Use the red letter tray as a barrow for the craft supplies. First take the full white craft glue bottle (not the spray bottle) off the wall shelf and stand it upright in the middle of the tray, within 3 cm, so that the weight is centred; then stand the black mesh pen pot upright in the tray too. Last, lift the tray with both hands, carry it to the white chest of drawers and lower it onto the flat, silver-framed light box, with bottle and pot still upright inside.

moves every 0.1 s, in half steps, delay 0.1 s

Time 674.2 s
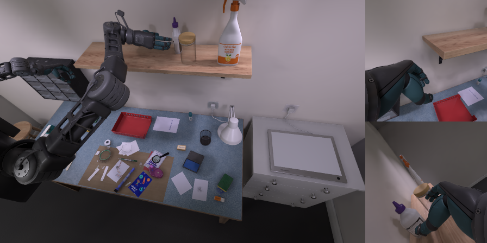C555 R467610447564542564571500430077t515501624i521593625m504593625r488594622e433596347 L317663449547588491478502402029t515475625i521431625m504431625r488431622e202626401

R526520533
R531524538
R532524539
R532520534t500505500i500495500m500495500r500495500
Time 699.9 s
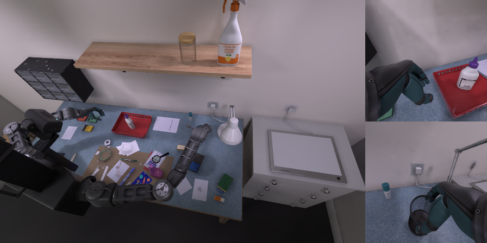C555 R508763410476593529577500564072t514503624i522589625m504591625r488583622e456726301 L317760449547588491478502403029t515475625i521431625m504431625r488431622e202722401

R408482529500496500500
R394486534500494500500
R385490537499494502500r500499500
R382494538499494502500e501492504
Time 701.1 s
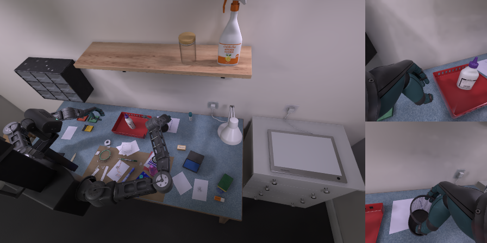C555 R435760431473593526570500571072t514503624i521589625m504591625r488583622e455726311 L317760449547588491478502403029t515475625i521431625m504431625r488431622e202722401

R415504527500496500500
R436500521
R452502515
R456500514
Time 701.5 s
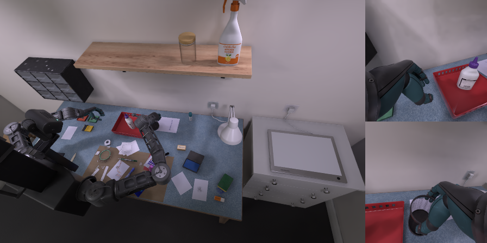C555 R419760436473593525569500573072t514503624i521589625m504591625r488583622e453726322 L317760449547588491478502402029t515475625i521431625m504431625r488431622e202723401

R452500515500498500500
R436500521
R419502526500498500500e475500557
R417500528500496500500e472494559
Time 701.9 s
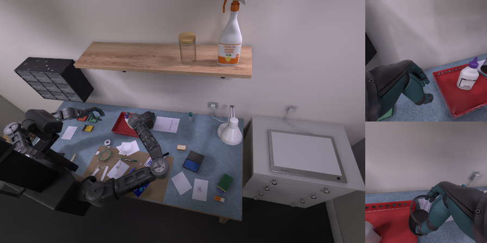C555 R405761440472593525568500573072t514503624i521589625m504591625r488583622e450727330 L317760449547588491478502402029t515475625i521431625m504431625r488431622e202723401

R426500524
R445500517500498500500
R464498510
R484500506
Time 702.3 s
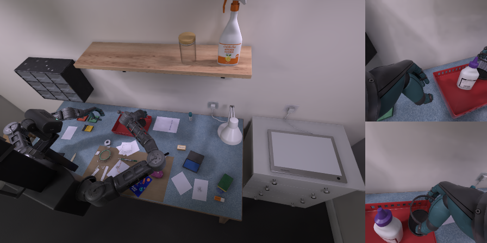C555 R390761445472593524566500575072t514503624i521589625m504591625r488583622e444726341 L317760449547588491478502402029t515475625i521431625m504431625r488431622e202722401

Rt503525499r499499500
hold
hold
R500508500
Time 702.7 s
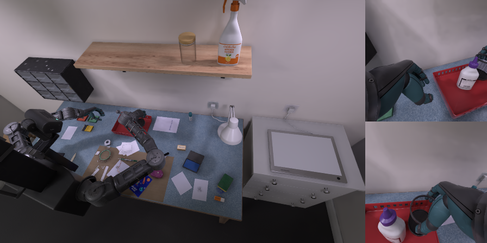C555 R389761445472593524566500575072t515503624i521589625m504591625r487583622e443727342 L317760449547588491478502403029t515475625i521431625m504431625r488431622e202722401

R501520498499500498500
R502530499497500495500
R502534499497500495500
R502530501497500497500
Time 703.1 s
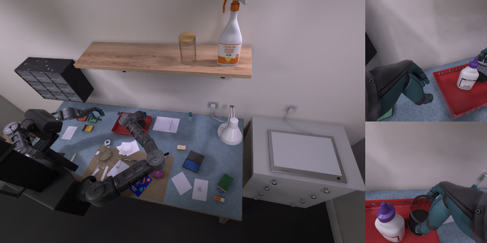C555 R390766445474594523566500575072t515503624i521589625m504591625r487583622e443728342 L317760449547588491478502402029t515475625i521431625m504431625r488431622e202722401

R502524501
R500520500
R501518498e500498500
R500514500e500498500
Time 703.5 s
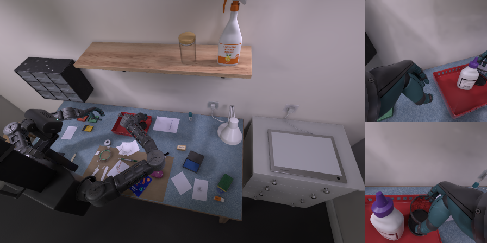C555 R390771445475594522566500575072t515503624i521589625m504591625r487583622e442730343 L317760449547588491478502402029t515475625i521431625m504431625r488431622e202722401

R502512501t501518500i499488500m501495500
Rt500506500i500496500m500498500
R501506498t500499500i500501500m500501500r500501500
Rt500497500i500503500m500504500r500504500
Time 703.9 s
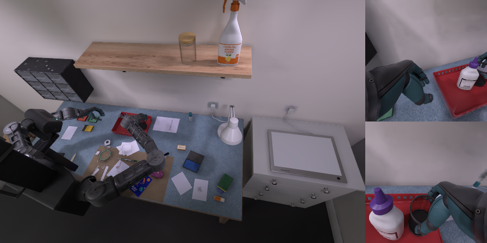C555 R390773445475594523566500575073t515502624i521590625m504591625r487583622e443730342 L317760449547588491478502403029t515475625i521431625m504431625r488431622e202722401

Rt500496500i500505500m500506500r500506500
Rt500486498i500516498m500515500r500523500
Rt500488499i500513499
Rm500508500
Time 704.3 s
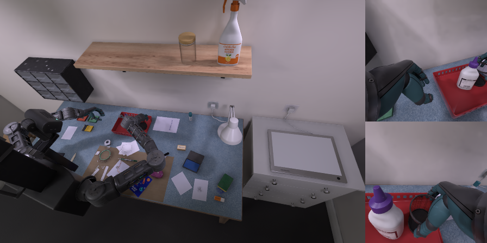C555 R390774445475594522566500575088t516495624i522598625m504599625r487593623e443731342 L317760449547588491478502403029t515475625i521431625m504431625r488431622e202722401

hold
hold
hold
hold
hold
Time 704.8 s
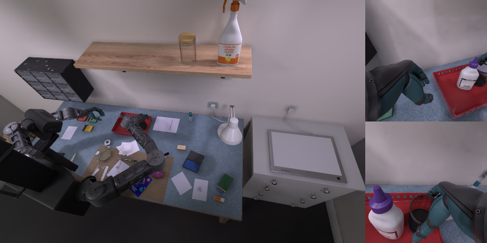C555 R390773445475594522566500575096t516488623i522606624m504607625r487607622e443731342 L317760449547588491478502403029t515475625i521431625m504431625r488431622e202722401

R503486497 L511502505
R508472494 L525504514
R515454490 L547508526499500498500
R516442488t499511502i499495501m500494500r501494500 L563510535
